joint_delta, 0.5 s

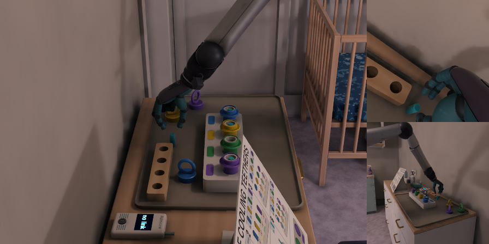R joints 14 74 24 70 86 -17 -101, 728 9 81, 0 0 -100, 100 -9 0, 31, tips 14 24 124, 24 69 125, 6 70 126, -10 40 66, -22 39 60. Torso joints 892. Base. Camera 665 1368 839, 2 -87 -48, -100 0 -4

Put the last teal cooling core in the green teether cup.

R494518487490449514557501t500500500i500500500m500500500r500500499l500500500 B500500500
